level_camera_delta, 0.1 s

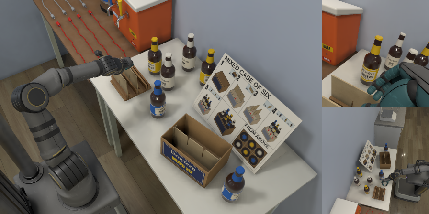R -163 1006 980, -27 87 41, 84 0 55, 16, tips 13 25 105, 18 54 105, 3 54 106. Base. Camera 1204, 0 80 61, 100 0 0

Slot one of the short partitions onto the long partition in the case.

R485523522501500500501t500501500i500500501m500500500
